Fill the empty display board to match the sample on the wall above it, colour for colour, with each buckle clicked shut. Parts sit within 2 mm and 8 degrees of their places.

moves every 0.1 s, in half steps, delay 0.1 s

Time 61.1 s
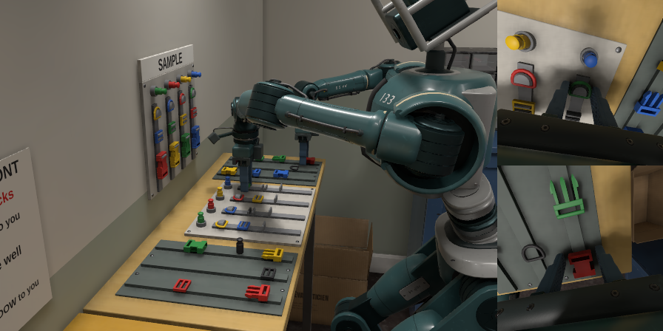C519 R543625621500600500522500597048e614563646 L498625564500600500521500598034e511553493

hold
R500500500500500500474 L500502500500500500513
hold
hold
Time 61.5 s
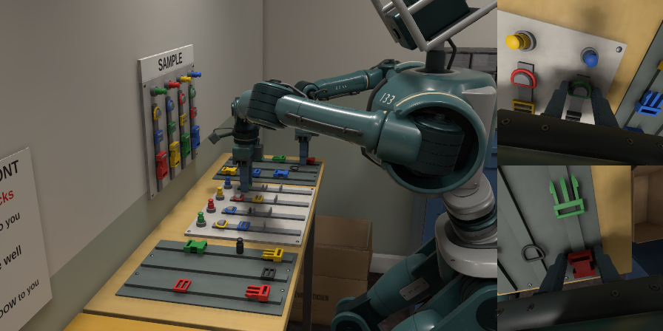C519 R543626621500600500523500597039e614563646 L498625564500600500521500598041e511553493

hold
hold
hold
R500484500 L500484500
R500460500 L500458500
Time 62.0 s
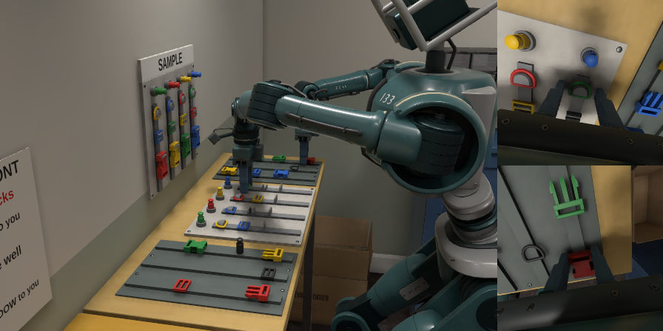C519 R543626621500600500523500597033e614563646 L498625564500600500521500598047e511553493

R496446488 L496446488
R490452467 L490452467
R481470439e456464501 L483470438
R477484412e428454497 L479484413
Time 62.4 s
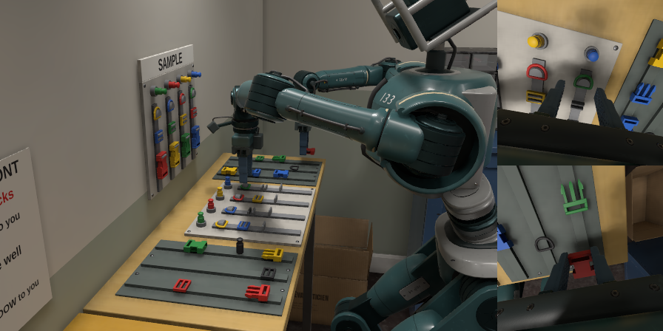C519 R542616618500600500523500597033e612561646 L497616561500600500521500598047e510548489

R471492399e411452492 L477494397
R471500392e401454485 L475498391
R470502390e396452475 L474500392
R468500391 L474500392
